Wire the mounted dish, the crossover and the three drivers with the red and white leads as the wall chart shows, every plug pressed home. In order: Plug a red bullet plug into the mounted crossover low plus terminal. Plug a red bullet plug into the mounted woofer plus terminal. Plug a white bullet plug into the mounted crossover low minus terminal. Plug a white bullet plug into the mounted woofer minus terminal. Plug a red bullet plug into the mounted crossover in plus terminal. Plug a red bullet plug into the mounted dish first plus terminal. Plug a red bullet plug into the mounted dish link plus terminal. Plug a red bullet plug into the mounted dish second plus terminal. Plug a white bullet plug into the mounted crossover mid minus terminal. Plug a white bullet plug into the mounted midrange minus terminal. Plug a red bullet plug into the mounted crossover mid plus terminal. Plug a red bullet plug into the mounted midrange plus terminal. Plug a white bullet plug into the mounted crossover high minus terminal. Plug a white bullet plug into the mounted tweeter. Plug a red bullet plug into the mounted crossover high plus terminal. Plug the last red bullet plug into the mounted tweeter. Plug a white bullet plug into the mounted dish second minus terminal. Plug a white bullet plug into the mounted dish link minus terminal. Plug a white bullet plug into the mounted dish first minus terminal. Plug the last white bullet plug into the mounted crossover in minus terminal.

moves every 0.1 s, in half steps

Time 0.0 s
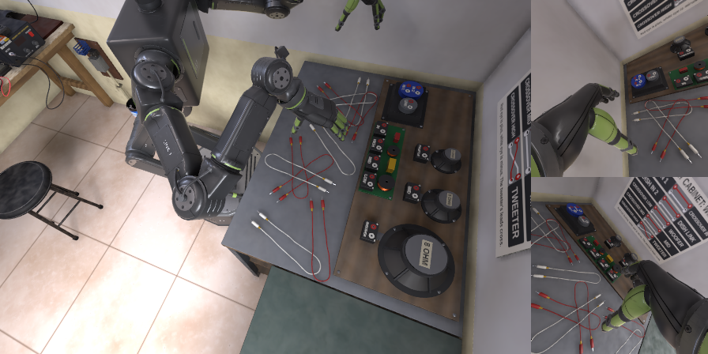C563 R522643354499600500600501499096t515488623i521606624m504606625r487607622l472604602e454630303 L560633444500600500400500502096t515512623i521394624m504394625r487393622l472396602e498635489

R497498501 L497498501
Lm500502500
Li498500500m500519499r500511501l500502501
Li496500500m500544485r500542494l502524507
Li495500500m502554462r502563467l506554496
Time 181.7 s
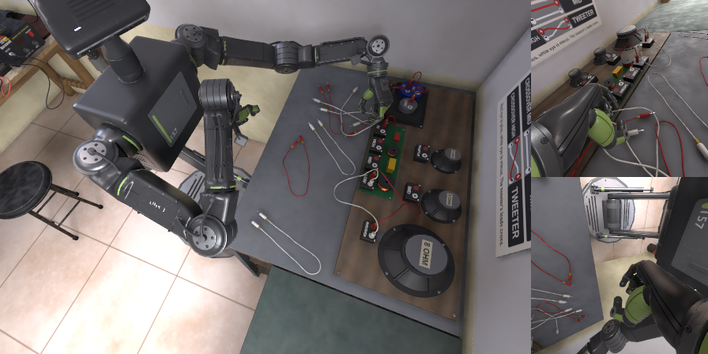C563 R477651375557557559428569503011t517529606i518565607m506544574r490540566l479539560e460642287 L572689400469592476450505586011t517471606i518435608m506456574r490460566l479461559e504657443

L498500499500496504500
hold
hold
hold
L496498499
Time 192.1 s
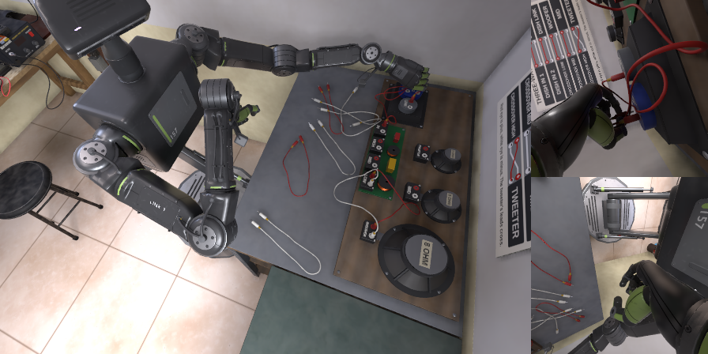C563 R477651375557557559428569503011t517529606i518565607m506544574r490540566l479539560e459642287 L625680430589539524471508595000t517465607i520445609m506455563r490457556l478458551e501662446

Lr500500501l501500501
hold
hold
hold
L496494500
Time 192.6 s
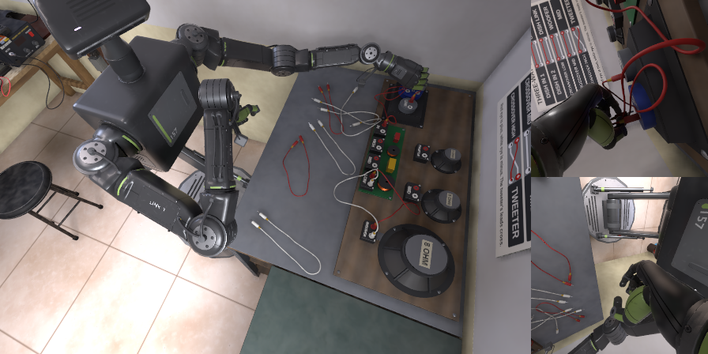C563 R477651375557557559428569503011t517529606i518565607m506544574r490540566l479539560e459642287 L625680430589539524471508595000t517465607i519445608m506455564r490457557l478458552e501662446

L497496501
L497500501
L496504499
L496508500
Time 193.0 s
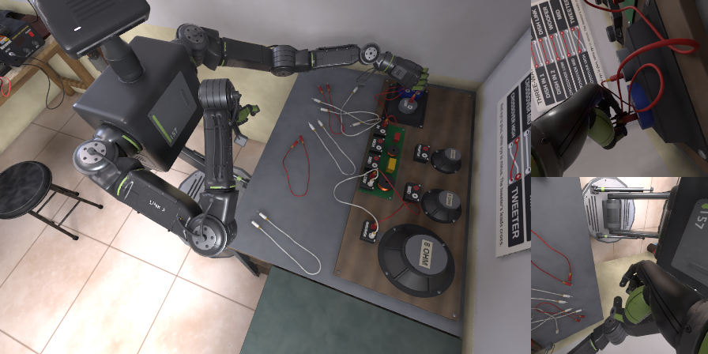C563 R477651375557557559428569503011t517529606i518565607m506544574r490540566l479539560e459642287 L625681430589539524471508595000t517465607i519445608m506455564r490457557l478458552e501662446

L496508500
hold
L496504499i501506497
Lt501493497i501507496
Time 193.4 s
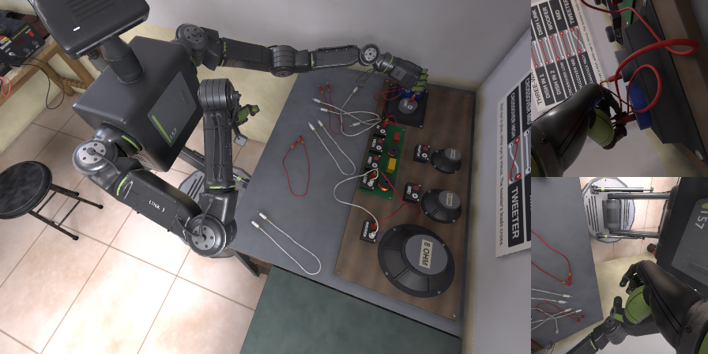C563 R477651375557557559428569503011t517529606i518565607m506544574r490540566l479539560e459642287 L625681430589539524471508595000t517465606i519445608m507455564r490457557l478458552e501662446

Li502508496r500500499
Lt502492496i502509495m500500499l500500499
Lt502491496
Lt502490495i501510494
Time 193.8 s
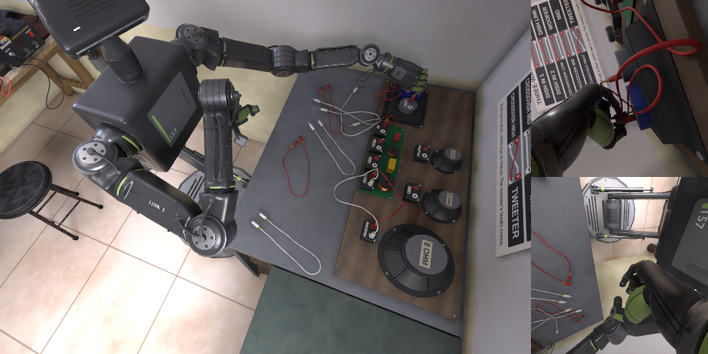C563 R477651375557557559428569503011t517529606i518565607m506544574r490540566l479539560e459642287 L625681430589539524471508595000t516465606i519445609m507455563r490457556l478459551e501662446

hold
L496496500
L496488499
L503484499t502491496
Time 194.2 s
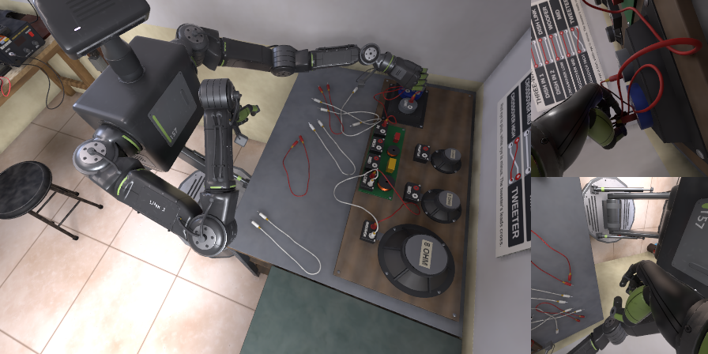C563 R477651375557557559428569503011t517529606i518565607m506544574r490540566l479539560e460642287 L625680431589539524471508595000t517465606i519445608m507455563r490457556l478459551e501662446

L510486497t501494497i501507496
L508492497t501495498i501505497
Lm500500501l500500501
Lr500500501
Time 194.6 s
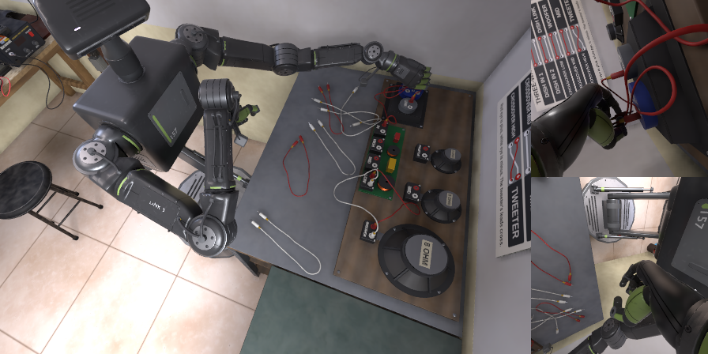C563 R477651375557557559428569503011t517529606i518565607m506544574r490540566l479539560e459642287 L627679430589539524471508595000t517465607i519445609m507455563r490457556l478459551e503659444

Ll501500501
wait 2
L497496501
L497500501
L496504499
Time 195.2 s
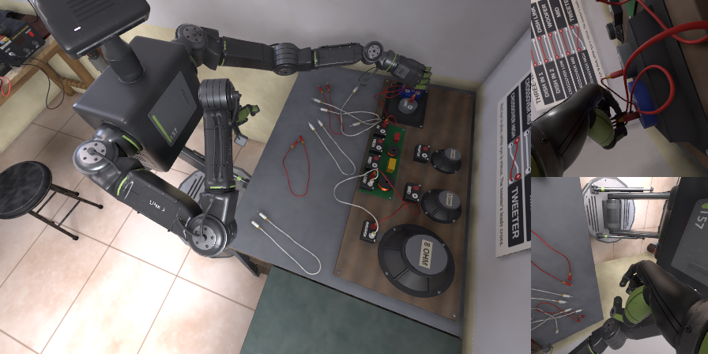C563 R477651375557557559428569503011t517529606i518565607m506544574r490540566l479539560e459642287 L627680431589539524471508595000t517465607i519445609m507455563r490457557l478459552e503659444

L496506499
L496508499
L496506499
Li501506497m500500501
